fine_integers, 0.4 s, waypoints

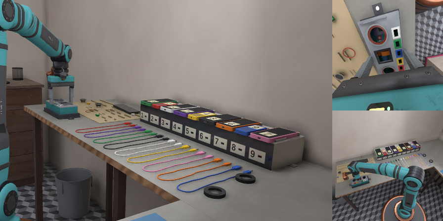R 278 543 60, 0 0 -100, -93 -37 0, 83. Camera 289 -1100 360, 29 94 -20, 96 -29 5
27784,54289,6016,-25946,17667,-11,8280

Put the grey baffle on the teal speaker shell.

27807,54245,5883,-25946,17666,-14,9780
